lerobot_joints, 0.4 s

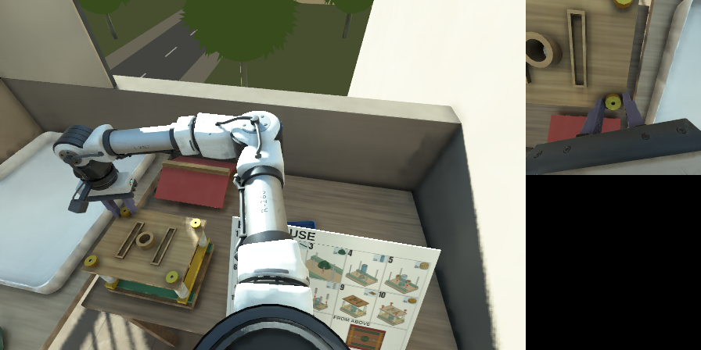R joints -2 95 -95 95 -86 84 -96, 593 408 173, 0 1 -100, -21 98 1, 33. Torso joints 660. Base. Camera 250 7 711, 68 6 -73, 9 -100 0
{"j1.pos": -1.7, "j2.pos": 94.8, "j3.pos": -95.0, "j4.pos": 95.1, "j5.pos": -85.7, "j6.pos": 84.1, "j7.pos": -95.9, "grip.pos": 30, "t1.pos": 660.0, "forward.pos": 0.0, "left.pos": 0.0, "turn_left.pos": 0.0}

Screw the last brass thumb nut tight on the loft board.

{"j1.pos": -2.0, "j2.pos": 94.1, "j3.pos": -94.4, "j4.pos": 94.7, "j5.pos": -86.3, "j6.pos": 85.2, "j7.pos": -145.9, "grip.pos": 12, "t1.pos": 660.0, "forward.pos": 0.1, "left.pos": 0.0, "turn_left.pos": 0.0}
